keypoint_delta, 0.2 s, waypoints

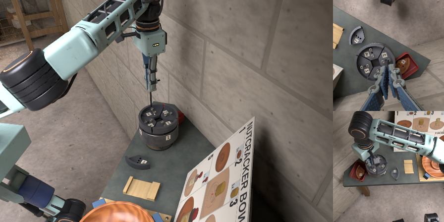R -56 468 717, -1 100 0, -46 0 89, 4. Base. Camera 674, -1 62 78, 100 1 0

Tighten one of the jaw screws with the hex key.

R500502502500500505502500496 B500500500
